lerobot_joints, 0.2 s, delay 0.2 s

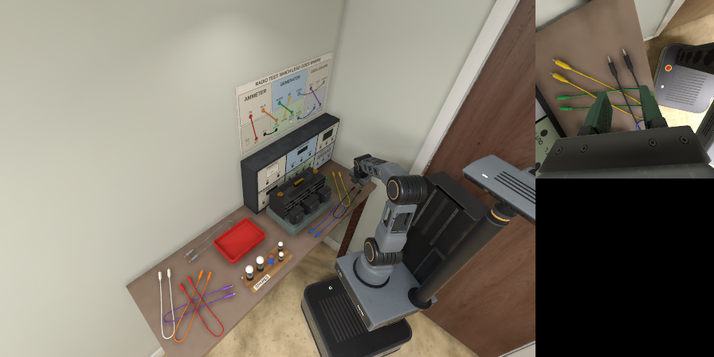R joints 104 1 119 -16 45 -112, -72 -382 105, -25 -22 -94, -32 94 -13, 42. Torso joints 365. Base. Camera 688 397 1039, -23 -69 -68, -95 31 1
{"j1.pos": 103.9, "j2.pos": 1.2, "j3.pos": 119.3, "j4.pos": -16.1, "j5.pos": 44.7, "j6.pos": -111.6, "grip.pos": 45, "t1.pos": 365.1, "forward.pos": 0.0, "left.pos": 0.0, "turn_left.pos": 0.0}

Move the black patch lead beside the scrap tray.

{"j1.pos": 109.6, "j2.pos": 12.0, "j3.pos": 117.7, "j4.pos": -21.5, "j5.pos": 35.9, "j6.pos": -123.5, "grip.pos": 45, "t1.pos": 365.1, "forward.pos": 0.0, "left.pos": 0.0, "turn_left.pos": 0.0}
